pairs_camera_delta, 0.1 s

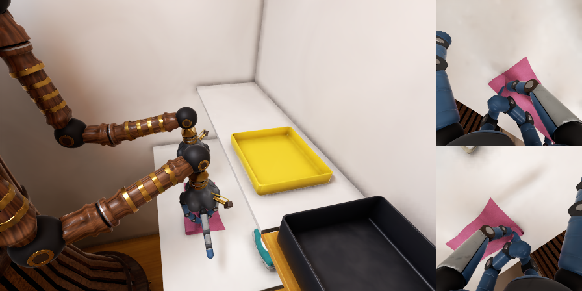R -58 263 879, 2 80 60, -97 15 -17, 0, tips 0 -6 177, 153 0 150, 0 13 180, 26 0 114. L -93 121 1072, 9 79 61, 95 -24 18, 0, tips 0 5 175, 139 0 161, 0 -13 181, 26 0 113. Camera 1615, 3 -81 -59

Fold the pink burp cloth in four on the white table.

R: position x=+10 y=+10 z=+9 rotation rx=-0.1 ry=-0.2 rz=+0.3 thumb thumb_x=+0 thumb_y=+3 thumb_z=-2 index index_x=+0 index_y=+0 index_z=+0 middle middle_x=+0 middle_y=-3 middle_z=-2 ring ring_x=+0 ring_y=+0 ring_z=+0 | L: position x=+10 y=+9 z=+8 rotation rx=+0.1 ry=+0.2 rz=-0.2 thumb thumb_x=+0 thumb_y=-1 thumb_z=+0 index index_x=+0 index_y=+0 index_z=-1 middle middle_x=+0 middle_y=+4 middle_z=-2 ring ring_x=-1 ring_y=+0 ring_z=+0
